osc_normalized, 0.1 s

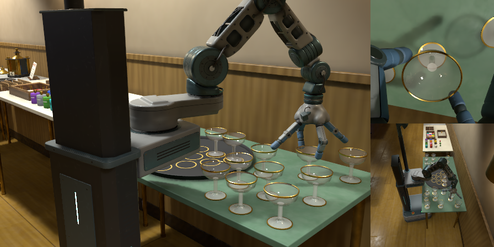R 497 -299 800, 0 0 -100, 62 78 0, 84, tips 0 -52 157, 130 0 132, 0 51 158, -130 0 132. Base. Camera -729 -753 1227, 75 61 -26, 62 -78 -2

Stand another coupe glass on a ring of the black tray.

[0.001, 0.002, 0.015, 0.000, 0.000, 0.000, 0.14, 0.000, 0.000, 0.000, 0.000, 0.000, 0.000, 0.000, 0.000, 0.000, 0.000, 0.000, 0.000, 0.000, 0.000, 0.000]
